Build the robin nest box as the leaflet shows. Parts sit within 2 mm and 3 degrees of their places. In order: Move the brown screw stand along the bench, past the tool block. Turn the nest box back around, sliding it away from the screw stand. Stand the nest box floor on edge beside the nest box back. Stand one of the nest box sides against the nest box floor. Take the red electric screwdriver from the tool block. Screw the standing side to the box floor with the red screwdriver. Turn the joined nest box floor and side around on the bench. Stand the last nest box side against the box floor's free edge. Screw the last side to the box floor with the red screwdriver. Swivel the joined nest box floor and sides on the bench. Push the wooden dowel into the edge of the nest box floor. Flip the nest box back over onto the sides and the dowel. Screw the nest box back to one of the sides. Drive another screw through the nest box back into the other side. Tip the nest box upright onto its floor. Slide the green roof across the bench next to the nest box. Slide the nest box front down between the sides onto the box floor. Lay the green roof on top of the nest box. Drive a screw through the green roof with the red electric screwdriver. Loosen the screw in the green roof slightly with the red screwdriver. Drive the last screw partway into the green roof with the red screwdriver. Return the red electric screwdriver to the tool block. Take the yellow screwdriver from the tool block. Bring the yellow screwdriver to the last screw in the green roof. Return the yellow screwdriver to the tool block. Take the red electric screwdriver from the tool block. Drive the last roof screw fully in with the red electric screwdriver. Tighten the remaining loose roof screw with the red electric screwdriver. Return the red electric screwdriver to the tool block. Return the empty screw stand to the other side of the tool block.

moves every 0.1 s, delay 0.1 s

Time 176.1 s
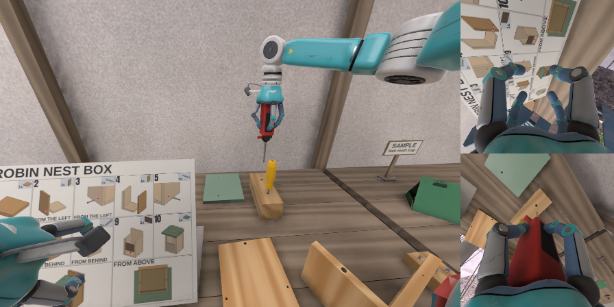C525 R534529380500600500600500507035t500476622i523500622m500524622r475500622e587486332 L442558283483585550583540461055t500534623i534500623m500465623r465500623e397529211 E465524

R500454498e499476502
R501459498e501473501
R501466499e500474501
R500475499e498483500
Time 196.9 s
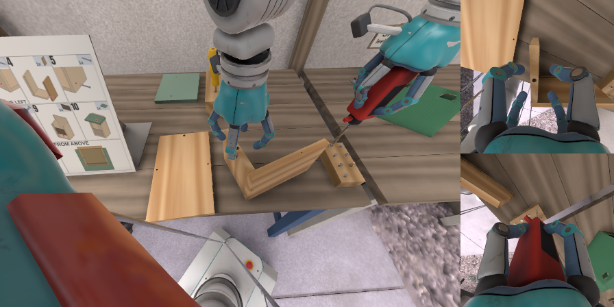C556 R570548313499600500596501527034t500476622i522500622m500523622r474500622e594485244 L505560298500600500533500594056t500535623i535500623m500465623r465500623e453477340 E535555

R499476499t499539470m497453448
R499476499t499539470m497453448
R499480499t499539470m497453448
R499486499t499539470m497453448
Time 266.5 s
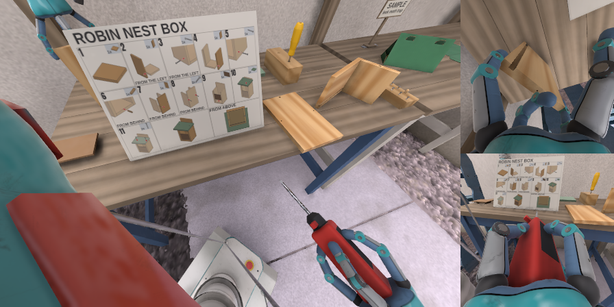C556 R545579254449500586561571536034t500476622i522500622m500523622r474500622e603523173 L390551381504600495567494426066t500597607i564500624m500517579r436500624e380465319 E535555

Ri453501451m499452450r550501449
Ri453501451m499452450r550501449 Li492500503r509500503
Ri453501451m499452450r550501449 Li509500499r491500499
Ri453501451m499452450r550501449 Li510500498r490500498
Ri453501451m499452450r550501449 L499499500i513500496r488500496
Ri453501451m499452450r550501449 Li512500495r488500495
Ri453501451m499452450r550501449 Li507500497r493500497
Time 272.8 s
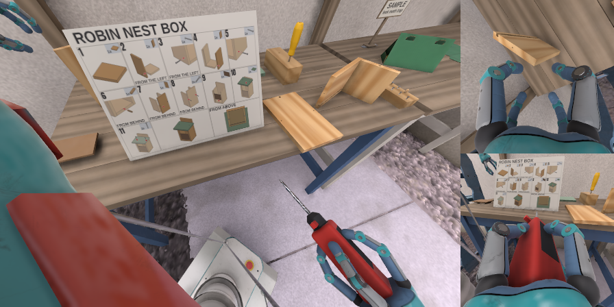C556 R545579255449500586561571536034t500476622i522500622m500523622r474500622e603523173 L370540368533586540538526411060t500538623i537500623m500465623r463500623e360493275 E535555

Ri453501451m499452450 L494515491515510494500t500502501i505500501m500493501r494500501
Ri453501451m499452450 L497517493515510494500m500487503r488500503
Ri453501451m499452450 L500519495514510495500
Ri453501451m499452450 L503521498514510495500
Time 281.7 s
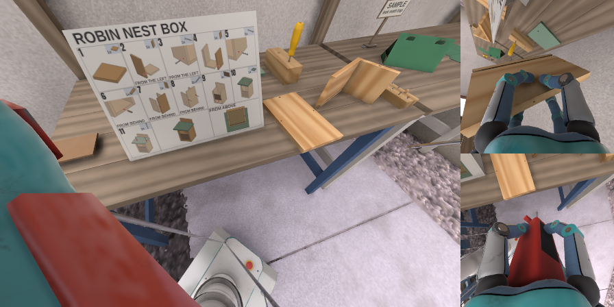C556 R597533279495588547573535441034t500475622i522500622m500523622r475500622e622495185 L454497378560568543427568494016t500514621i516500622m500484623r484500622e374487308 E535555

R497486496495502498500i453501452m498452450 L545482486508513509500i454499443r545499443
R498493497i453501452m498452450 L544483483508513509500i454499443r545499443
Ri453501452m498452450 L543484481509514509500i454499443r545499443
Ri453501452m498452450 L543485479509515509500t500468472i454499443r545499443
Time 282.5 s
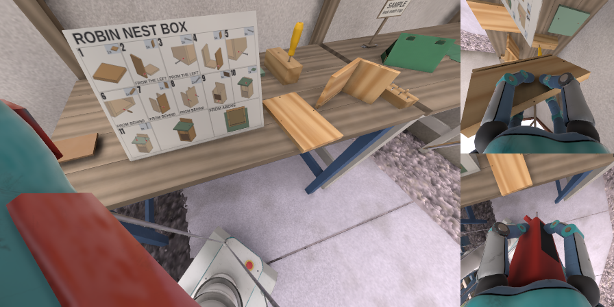C556 R597530278497590543573531439034t500475622i522500622m500523622r475500622e623493188 L492487360557574536419542541016t500514621i516500622m500484623r484500622e395474330 E535555

Ri453501452m498452450 L539493469508515508500i454498443r544498443
Ri453501452m498452450 L537496467508515508500i454498443r544498443
Ri453501452m498452450 L536499465508515508500i454498443r544498443
Ri453501452m498452450 L534502463508516507500i454498443r544498443
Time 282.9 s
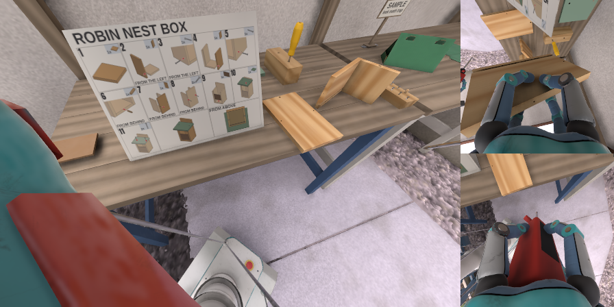C556 R597530278497590543573531439034t500475622i522500622m500523622r475500622e623493188 L508486346555577533427526563016t500514621i516500622m500484623r484500622e413474339 E535555

Ri453501452m498452450 L532504462508516507500t500468473i454498443r544498443
Ri453501452m498452450 L530507461508516507500i454498443r544498443
Ri453501452m498452450 L528509461508515507500i454498443r544498443
Ri453501452m498452450 L525513460507515507500i454498443r544498443
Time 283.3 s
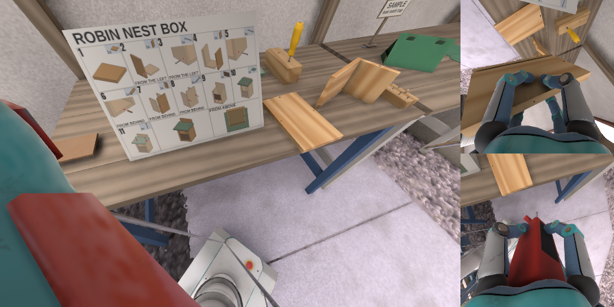C556 R597530278497590543573531439034t500475622i522500622m500523622r475500622e623493188 L521490330554579529442510581016t500514621i516500622m500484623r484500622e431475342 E535555

Ri453501452m498452450 L523517460507516507500i454498442r544498443
Ri453501452m498452450 L520521460507516507500i454498442r544498443
Ri453501452m498452450 L518524461508516507500i454498442r544498443
Ri453501452m498452450 L515527463508516507500i454498442r544498443
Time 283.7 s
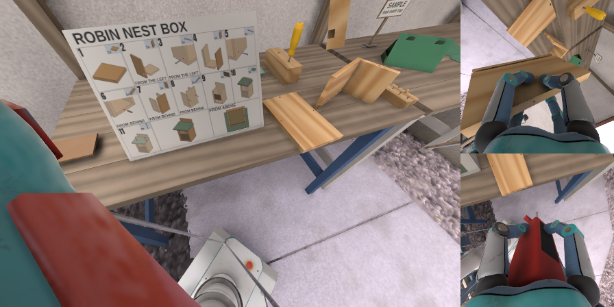C556 R597530278497590543573531439034t500475622i522500622m500523622r475500622e623493188 L530500313552581526462495592016t500514621i516500622m500484623r484500622e448477341 E535555

Ri453501452m498452450 L513530465507516506500i454498443r544498443
Ri453501452m498452450 L511534467506516506500i454498442r544498443
Ri453501452m498452450 L509537470507517506500t500469474i454498442r544498443
Ri453501452m498452450 L507539473507517506500i454498442r544498443
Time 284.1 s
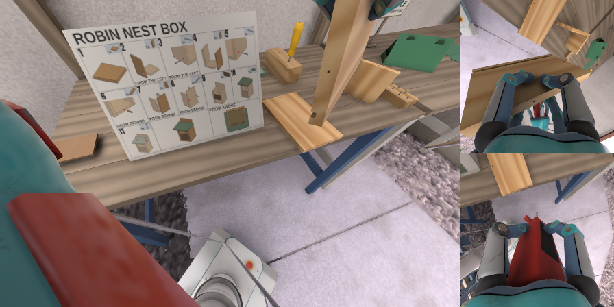C556 R597530278497590543573531439034t500475622i522500622m500523622r475500622e623493188 L535515299550583522486482597016t500514621i516500622m500484623r484500622e459483338 E535555

Ri453501452m498452450 L505541476507516505500i454498442r544498443
Ri453501452m498452450 L504543479507516505500i454498442r544498443
Ri453501452m498452450 L503543482506516505500i454498442r544498443
Ri453501452m498452450 L502538485505515505500i454498442r544498442
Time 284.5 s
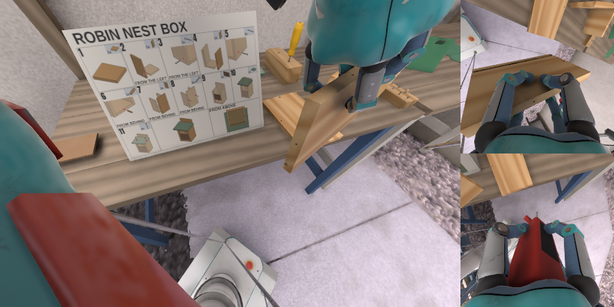C556 R597530278497590543573531439034t500475622i522500622m500523622r475500622e623493188 L537534290549585519512472595016t500514621i516500622m500484623r484500622e463490334 E535555

Ri453501452m498452450 L501532489505512504500i454498442r544498443
Ri453501452m498452450 L500523493504508503500i454498442r544498443
Ri453501452m498452450 L499513495502505501500i454498442r544498443
Ri453501452m498452450 L499505497501503500500t500469475i454498442r544498443
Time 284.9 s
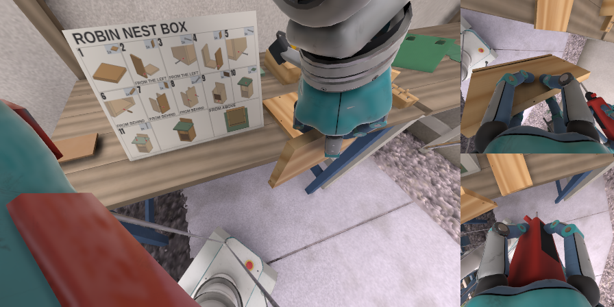C556 R597530278497590543573531439034t500475622i522500622m500523622r475500622e623493188 L538544287547586517525468591016t500514621i516500622m500484623r484500622e465494332 E535555

Ri453501452m498452450 Li454498442r544498443
Ri453501452m498452450 Li454498442r544498443
Ri453501452m498452450 Li454498442r544498443
Ri453501452m498452450 Li454498442m501546439r544498443
Ri453501452m498452450 Li454498442r544498443 B503500495
Ri453501452m498452450 Li454498441r544498442 B507500487
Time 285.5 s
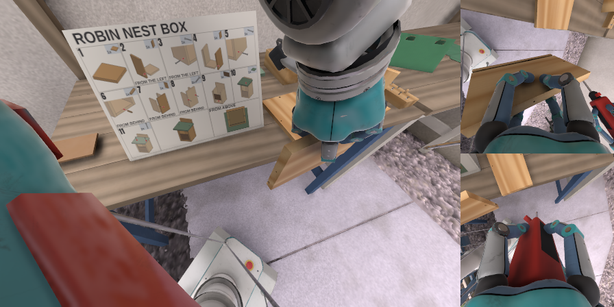C556 R597530278497590543573531439034t500475622i522500622m500523622r475500622e623493188 L538546286548586517527467591016t500514621i516500622m500484623r484500622e465494332 E535555

Ri453501452m498452450 Li454498441r544498442 B512500476
Ri453501452m498452450 Li454498441r544498442 B517499467
R501498498i453501452m498452450 Li454498441r544498442 B521498460
Ri453501452m498452450 L501499500i454498441r544498442 B526496455
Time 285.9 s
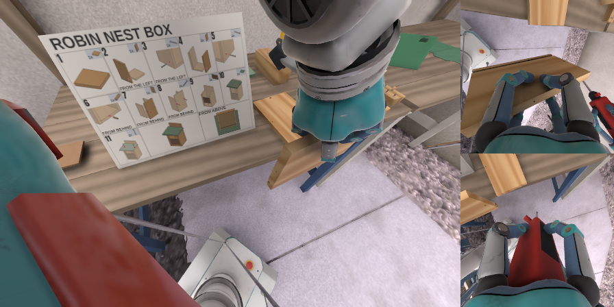C556 R597530278497590543573531439034t500475622i522500622m500523622r475500622e623493188 L538545286548586517527467591016t500514621i516500622m500484623r484500622e465494332 E535555

Ri453501452m498452450 Li454498441r544498442 B530495450
Ri453501452m498452450 L501498500500500501500i454498441r544498442 B534494449
Ri453501452m498452450 Li454498441r544498442 B537492449
Ri453501452m498452450 Lt500470476i454498441r544498442 B539490448
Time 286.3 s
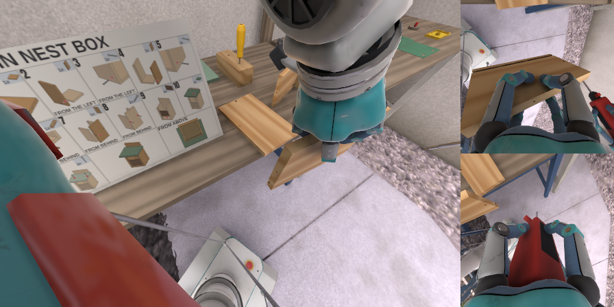C556 R597530278497590543573531439034t500475622i522500622m500523622r475500622e624493186 L538545286547586517527467591016t500514621i516500622m500484623r484500622e470494335 E535555

Ri453501452m498452450 Li454498441r544498442 B541489445
Ri453501452m498452450 Li454498441r544498442 B543487441
R501499499i453501452m498452450 L501499499i454498441r544498442 B544485440
Ri453501452m498452450 Li454498441r544498442 B543482438
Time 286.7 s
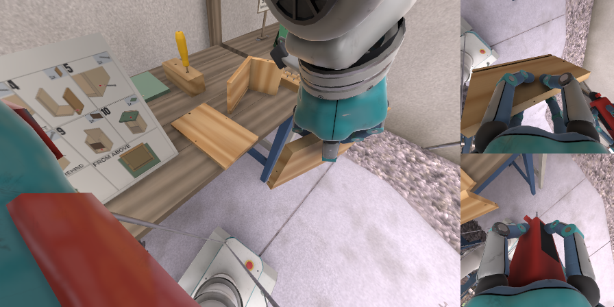C556 R597530278497590543573531439034t500475622i522500622m500523622r475500622e624493186 L538545286547586517527467591016t500514621i516500622m500484623r484500622e471494335 E535555

R500498499500501500500i453501452m498452450 Li454498441m501545439r544498442 B543480439
Ri453501452m498452450 Li454498441m501545439r544498442 B543478441
Ri453501452m498452450 Li454498441m501545439r544498442 B542476443
Ri453501452m498452450 Li454498441m501545440r544498442 B540474444
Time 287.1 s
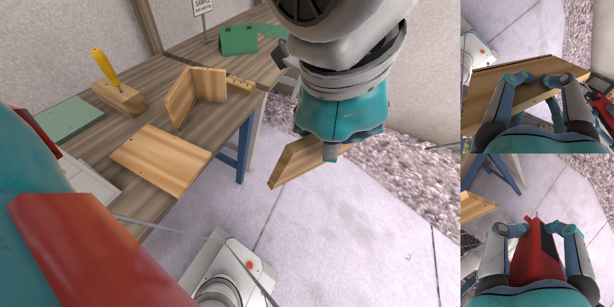C556 R597530278498590543572531438034t500475622i522500622m500523622r475500622e623493186 L538546286547587517527468591016t500514621i516500622m500484623r484500622e470494335 E535555

Ri453501452m498452450 Lt501470477i454498441m501545440r544498442 B539472448
Ri453501452m498452450 Li454498441m501545440r544498442 B538469454
Ri453501452m498452450 Li454498441m501545439r544498442 B536467460
Ri453501452m498452450 Li454498441m501545439r544498442 B533466465
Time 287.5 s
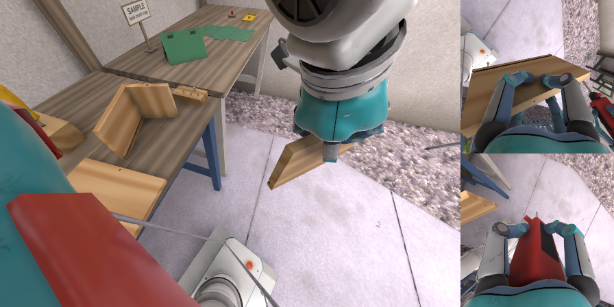C556 R597530278498590543572531438034t500475622i522500622m500523622r475500622e623493186 L538546286547587517527468591016t500514621i516500622m500484623r484500622e469494334 E535555

Ri453501452m498452450 Li454498441m501545439r544498442 B531464472
Ri453501452m498452450 Li454498441m501545440r544498442 B529463481
Ri453501452m498452450 Li454498441m501545440r544498442 B525462488
Ri453501452m498452450 Li454498441m501545440r544498442 B520461495
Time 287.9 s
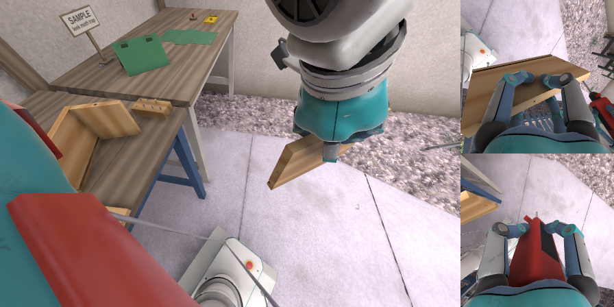C556 R597530278498590543572531438034t500475622i522500622m500523622r475500622e623493187 L538546286547587517527467591016t500514622i516500622m500484623r484500622e466494332 E535555

Ri453501452m498452450 Li454498441m501545439r544498442 B515460504
Ri453501452m498452450 Li454498441m501545439r544498442 B510459514
R498497499500499500500i453501452m498452450 Li454498440m501545439r544498442 B506458522
Ri453501452m498452450 L498498499i454498441m501545440r544498442 B504459526
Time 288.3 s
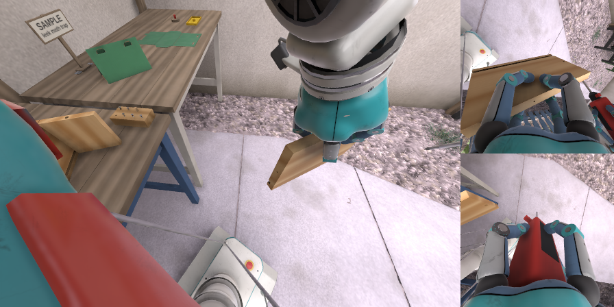C556 R597530277498590543572531438034t500475622i522500622m500523622r475500622e623493189 L538545286547587517527468591016t500514622i516500622m500484623r484500622e464494331 E535555

Ri453501452m498452450 Li454498441m501545440r544498442 B504460520
Ri453501452m498452450 Li454498441m501545440r544497442 B506461521
Ri453501452m498452450 Lt501471477i454498440m501545439r544497442 B508461534
Ri453501452m498452450 L499498500i454498440m501545439r544497442 B509462551
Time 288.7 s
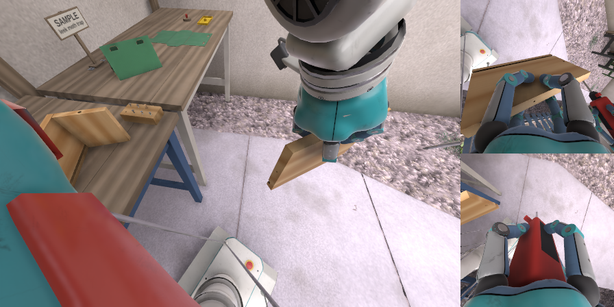C556 R597530278497590543572531439034t500475622i522500622m500523622r475500622e623493189 L538545286547587517527467591016t500514622i516500622m500484623r484500622e464494332 E535555

Ri453501452m498452450 Lt501471478i454498441m501545440r544497442 B509462563
R498497501i453501452m498452450 Lt501471478i454498442m501545440r544497442 B510464567
Ri453501452m498452450 Lt501471478i454498441m501545439r544497442 B511466570
Ri454501452m498452450 Lt501471478i454498441m501545439r544497442 B513468580
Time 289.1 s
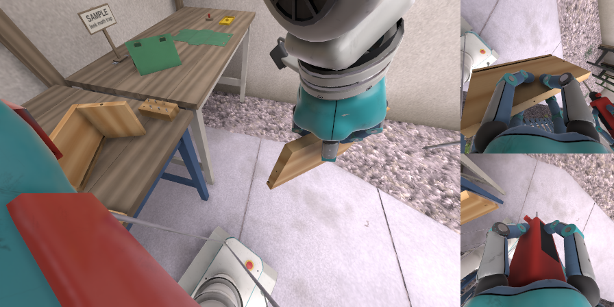C556 R597530278497590543573531439034t500475622i522500622m500523622r475500622e623493188 L538545286547587517527467591017t500514622i516500622m500484623r484500622e466494332 E535555

Ri454501452m498452450 L499499500500499500500t501471478i454498441m501545439r544497442 B514470589
R498498501i454501452m498452450 L498498501t501471478i454497441m501545439r544497442 B515472596
Ri454501452m498452450 Lt501471478i454497441m501545439r544497442 B515474600
Ri454501452m498452450 L499498500t501471478i454497441m501545439r544497442 B516477601
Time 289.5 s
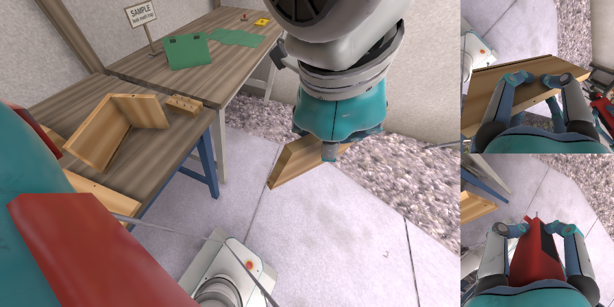C556 R597530278497590543573531439034t500475622i522500622m500523622r475500622e623493188 L538545286547587517526467591017t500514622i516500622m500484623r484500622e465494332 E535555

Ri454501452m498452450 Lt501471478i454497441m501545439r544497442 B517479601
Ri454501452m498452450 Lt501471478i454497441m501545439r544497442 B518482603
Ri454501452m498452450 Lt501471478i454497441m501545439r544497442 B518484608
Ri454501452m498452450 Li454497441m501545439r544497442 B517487610
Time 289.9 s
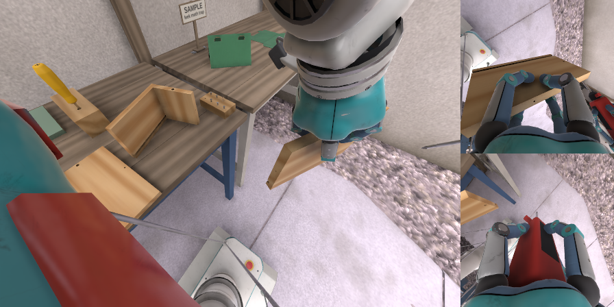C556 R597530278497590543573531439034t500475622i522500622m500523622r475500622e625493194 L537545287547587517526467591017t500514622i516500622m500484623r484500622e462494332 E535555

Ri454501452m498452450 Li454497441m501545439r544497442 B516490608
Ri454501452m498452450 Lt501471479i454497442m501545440r544497442 B515493601
R499498500i454501452m498452450 Lt501471479i454497441m501545439r544497442 B515496595
Ri454501452m498452450 Lt501471479i454497441m501545439r544497442 B514499590
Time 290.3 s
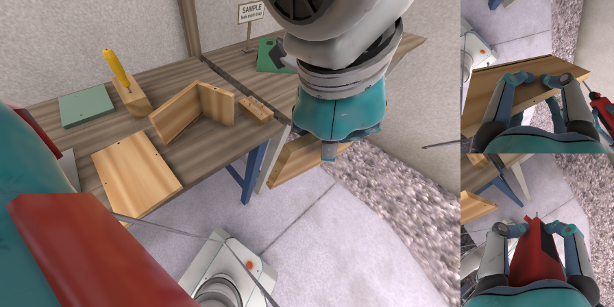C556 R597530278497590543573531439034t500475622i522500622m500523622r475500622e624493193 L537545287547587517526467591017t500514622i516500622m500484623r484500622e462494332 E535555

Ri454501452m498452450 Li454497442m501545439r544497442 B514502585
Ri454501452m498452450 L499499500i455497442m501545439r544497442 B513505577
Ri454501452m498452450 Li455497442m501545439r544497442 B512508568
R500498498i454501452m498452450 Lt501471479i455497443m501545440r544497442 B512510558
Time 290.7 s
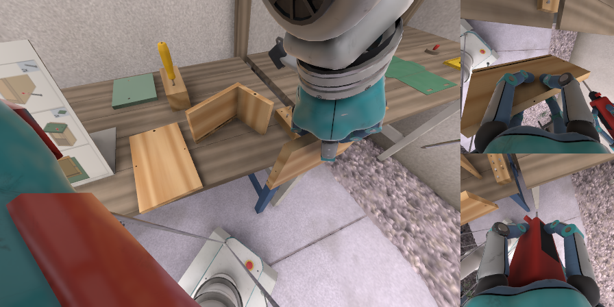C556 R597530279497590543573531439034t500475622i522500622m500523622r475500622e624493193 L537546287547587517526467591017t500514622i516500622m500484623r484500622e462494332 E535555

Ri454501452m498452450 Lt501471479i455497443m501545440r544497442 B511513549
Ri454501452m498452450 Lt501471479i455497443m501545440r544497442 B510515538
Ri454501452m498452450 Lt501471479i455497443m501545440r544497442 B508516530
R500497498i454501452m498452450 Lt501471479i455497443m501545440r544497442 B507518524
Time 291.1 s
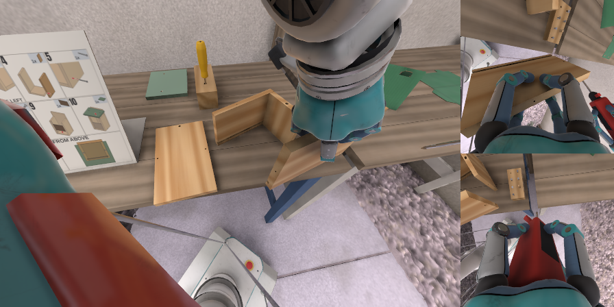C556 R597530278497590543573531439034t500475622i522500622m500523622r475500622e623493190 L537546287547587517526468591017t500514622i516500622m500484623r484500622e464494332 E535555

Ri454501452m498452450 Lt501472479i455497443m501545440r544497442 B506520520
Ri454501452m498452450 Lt501472479i455497443m501545440r544497442 B505521515
Ri454501452m498452450 Lt501472479i455497443m501545440r544497442 B503522507
Ri454501452m498452450 Lt501472479i455497443m501545440r543497442 B501523502
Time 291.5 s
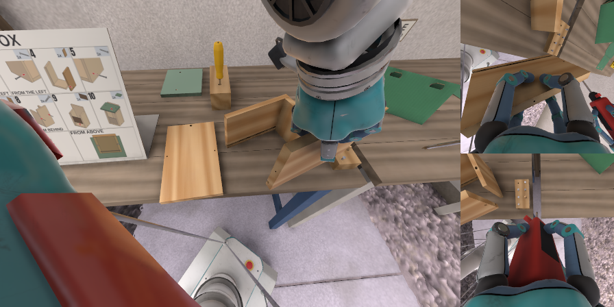C556 R597530278497590542572531439034t500475622i522500622m500523622r475500622e623493188 L537546286547587517526468591017t500514622i516500622m500484623r484500622e465494332 E535555

Ri454501452m498452450 L499497497t501472479i455497443m501545439r543497442
Ri454501452m498452450 L499498498500501499500t501472479i455497443m501545439r543497442
Ri454501452m498452450 Lt501472479i455497443m501545439r543497442
Ri454501452m498452450 L500499500500500500500t501472479i455497443m501545439r543497442
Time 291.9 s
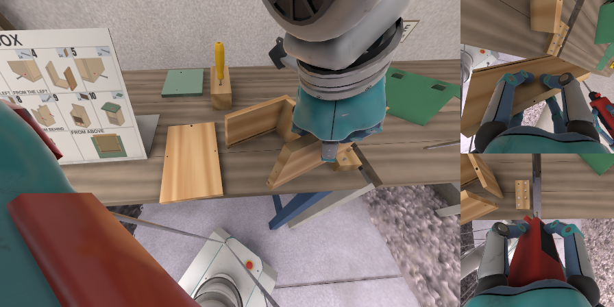C556 R597530278497590543573531439034t500475622i522500622m500523622r475500622e623493188 L537545286548586517527467591017t500514622i516500622m500484623r484500622e465494332 E535555

Ri454501452m498452450 Lt501472479i455497443m501545439r543497442
R499497498i454501452m498452450 Lt501472479i455497443m501545439r543497442
Ri454501452m498452450 Lt501472479i455497443m501545439r543497442
Ri454501452m498452450 L499498500i455497443m501545439r543497442
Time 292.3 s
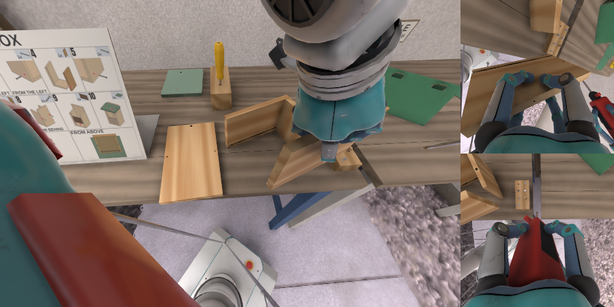C556 R597530278497590543573531439034t500475622i522500622m500523622r475500622e623493188 L538546286547586517527467591017t500514622i516500622m500484623r484500622e465494332 E535555

Ri454501452m498452450 Li455497443m501545439r543497442
Ri454501452m498452450 Li455497443m501545439r543497442
Ri454501452m498452450 L499501500t501472480i455497443m501545439r543497442 B500500500
Ri454501452m498452450 L498505502t501472480i455497443m501545439r543497442
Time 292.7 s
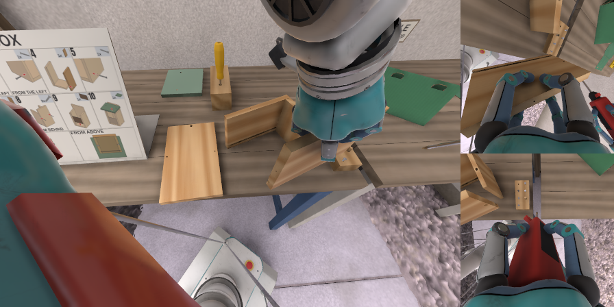C556 R597530278497590543573531439034t500475622i522500622m500523622r475500622e623493188 L538545287547586517527467591017t500514622i516500622m500484623r484500622e465494332 E535555

Ri454501452m498452450 L496513506t501472480i455497443m501545439r543497442
Ri454501452m498452450 L495520508t501472480i455497443m501545439r543497442
Ri454501452m498452450 L493526510500499499500t501472480i455497443m501545439r543497442
Ri454501452m498452450 L493529513t501472480i455497443m501545440r543497442
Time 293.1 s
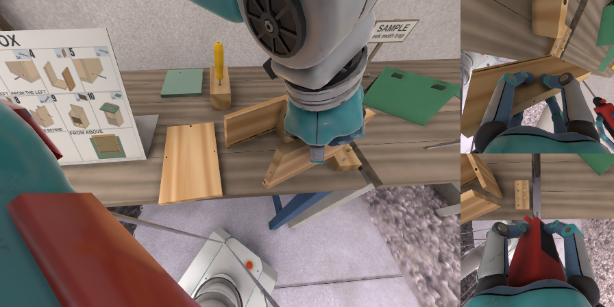C556 R597530278497590543573531439034t500475622i522500622m500523622r475500622e623493188 L536553290548586517526467591017t500514622i516500622m500484623r484500622e460498332 E535555

R499498500i454501452m498452450 L493527514t501472480i455497443m501545440r543497442
Ri454501452m498452450 L494522511t501472480i455497443m501545439r543497442
Ri454501452m498452450 L495515507t501472480i455497443m501545439r543497442
Ri454501452m498452450 L496509504t501472480i455497443m501545439r543497442
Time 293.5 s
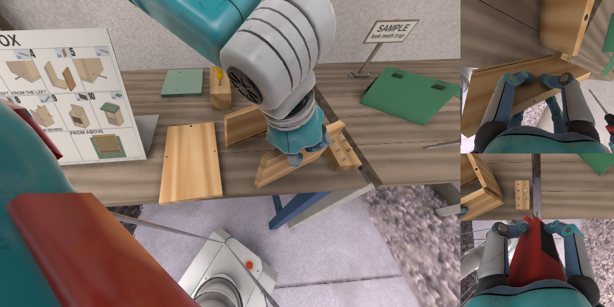C556 R597530278497590543573531439034t500475622i522500622m500523622r475500622e623493188 L534563295548586517526467591017t500514622i516500622m500484623r484500622e455501332 E535555

Ri454501452m498452450 L498503503t501472480i455497443m501545439r543497442
Ri454501452m498452450 L499500500t501472480i455497443m501545439r543497442
Ri454501452m498452450r550501448 Lt501472480i455497443m501545439r543497442
Ri454501452m498452450r550501448 Lt501473480i455497443m501545439r543497442
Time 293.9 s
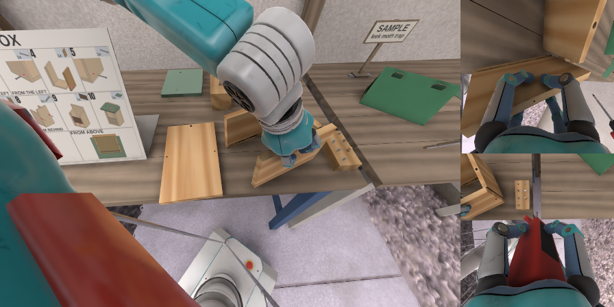C556 R597530278497590543573531439034t500475622i522500622m500523622r475500622e623493188 L533566296548586517526467591017t500514622i516500622m500484623r484500622e454502332 E535555

Ri454501452m498452450r550501448 L499498499t501473480i455497443m501545439r543497442
Ri454501452m498452450r550501448 L499499500t501473481i455497443m501545440r543497443
Ri454501452m498452450r550501448 L498500501t501473481i455497443m501545440r543497443
Ri454501452m498452450r550501448 L498502502501500500500t501473481i455497443m501545440r543497443
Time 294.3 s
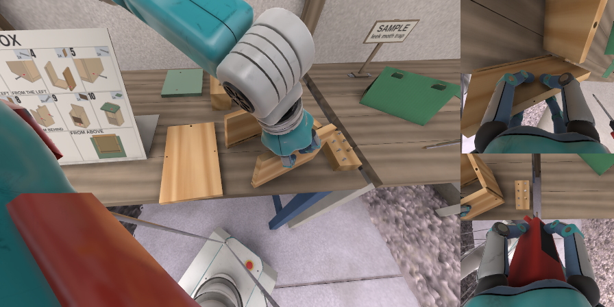C556 R597530278497590543573531439034t500475622i522500622m500523622r475500622e623493188 L533567296548586517526467591017t500514622i516500622m500484623r484500622e453502332 E535555

Ri454501452m498452450r550501448 L497503503t501473481i455497443m501545440r543497443
R500497498i454501452m498452450r550501448 L497504503t501473481i455497443m501545439r543497443
Ri454501452m498452450r550501448 L497504503t501473481i455497443m501545440r543497443
Ri454501452m498452450r550501448 L498504502501500500500t501473481i455497443m501545440r543497443
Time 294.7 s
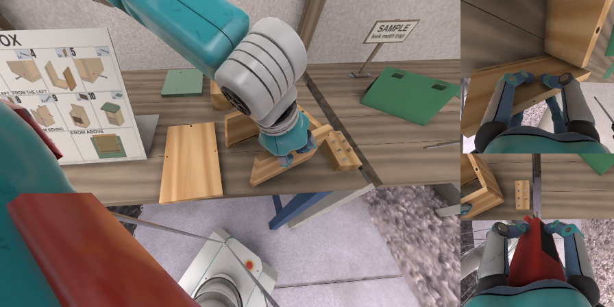C556 R597530278497590543572531439034t500475622i522500622m500523622r475500622e623493188 L533569298548586518526467591017t500514622i516500622m500484623r484500622e452503332 E535555

R499498499i454501452m498452450r550501448 L498502501t501473481i455496443m501545440r543497443
Ri454501452m498452450r550501448 L499500500t501473481i455496443m501545439r543497443
Ri454501452m498452450r550501448 Lt501473481i455496443m501545439r543497443
Ri454501452m498452450r550501448 Lt501473481i455496443m501545440r543497443
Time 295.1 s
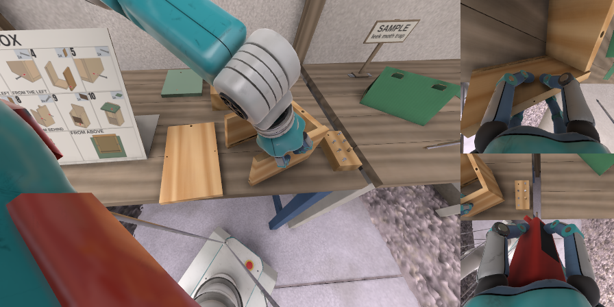C556 R597530278497590543573531439034t500475622i522500622m500523622r475500622e623493188 L532570299548586519526466591017t500514622i516500622m500484623r484500622e452503331 E535555

Ri454501452m498452450r550501448 Lt501473481i455496443m501545440r543497443
Ri454501452m498452450r550501448 Lt501473481i455496443m501545439r543497443
Ri454501452m498452450r550501448 L499499499t501473481i455496443m501545439r543497443
Ri454501452m498452450r550501448 L499501499t501473481i455496443m501545439r543497443
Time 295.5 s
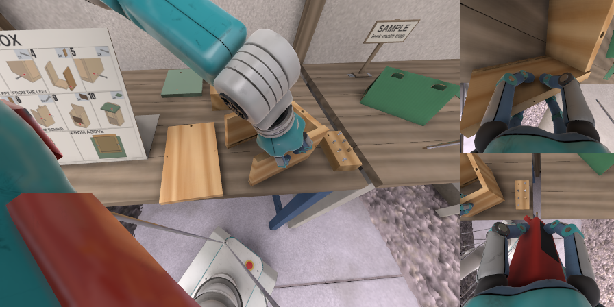C556 R597530278497590543573531439034t500475622i522500622m500523622r475500622e623493188 L532570299548586519526466591017t500514622i516500622m500484623r484500622e452503331 E535555

Ri454501452m498452450r550501448 L499504499t501473481i455496443m501545440r543497443
Ri454501452m498452450r550501448 L499505499t501473481i455496443m501545440r543497443
Ri454501452m498452450r550501448 L499498499t501473481i455496443m501545440r543497443
Ri454501452m498452450r550501448 Lt501473481i455496443m501545440r543497443
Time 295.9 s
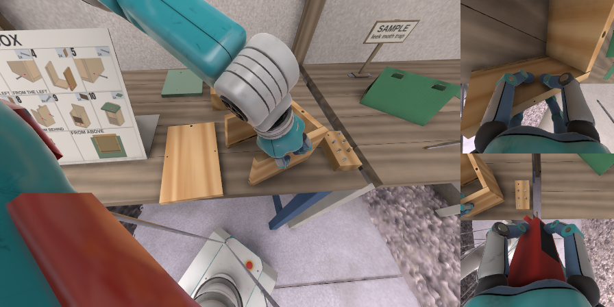C556 R597530278497590543573531439034t500475622i522500622m500523622r474500622e623493188 L533571299548586519526466590017t500514622i516500622m500484622r484500622e452503332 E535555

Ri454501452m498452450r550501448 Lt501473481i455496443m501545440r543497443
Ri454501452m498452450r550501448 Lt501473481i455496443m501545440r543497443
Ri454501452m498452450r550501448 Lt501473481i455496443m501545440r543497443
Ri454501452m498452450r550501448 Lt501473481i455496443m501545440r543497443
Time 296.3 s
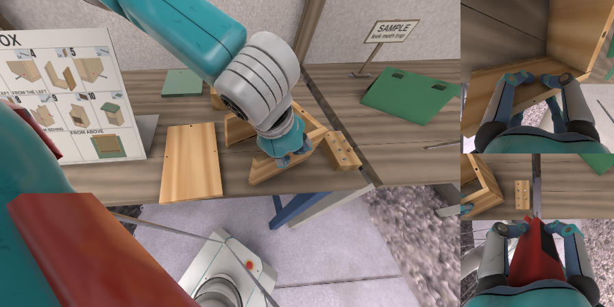C556 R597530278497590543573531439034t500475622i522500622m500523622r475500622e623493188 L532571299548586519526466591017t500514622i516500622m500484622r484500622e452503331 E535555

Ri454501452m498452450r550501448 Lt501473481i455496443m501545440r543497443
Ri454501452m498452450r550501448 L499499500t501473481i455496443m501545440r543497443
Ri454501452m498452450r550501448 L498499500t501473481i455496443m501545440r543497443
Ri454501452m498452450r550501448 Lt501473481i455496443m501545440r543497443
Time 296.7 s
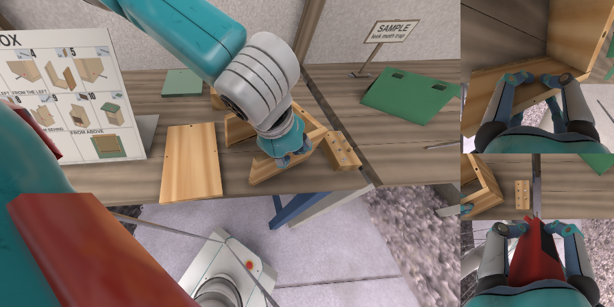C556 R597530278497590543573531439034t500475622i522500622m500523622r475500622e623493188 L532571299548586519526466591017t500514622i516500622m500484622r484500622e452503331 E535555

Ri454501452m498452450r550501448 Lt501473481i455496443m501545440r543497443
Ri454501452m498452450r550501448 Lt501473481i455496443m501545440r543497443
Ri454501452m498452450r550501448 Lt501473481i455496443m501545440r543497443
Ri454501452m498452450r550501448 Lt501480488i458496459m501540462r539497461
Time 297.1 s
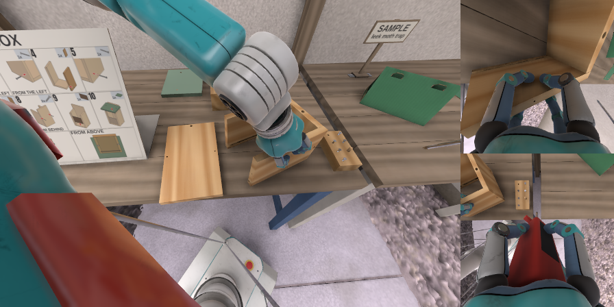C556 R597530278497590543573531439034t500475622i522500622m500523622r475500622e623493188 L532571299548586519526466591017t500514622i516500622m500484622r484500622e452503331 E535555

Ri454501452m498452450r550501448 L499500499t500494497i485498492m501515492r514498492
Ri454501452m498452450r550501448 Lt500501500i501500500m500499500r499500500
Ri454501452m498452450r550501448 Lt500502500i502500500m500498500r498500500
Ri454501452m498452450r550501448 Lt500503500i504500500m500497500r497500500
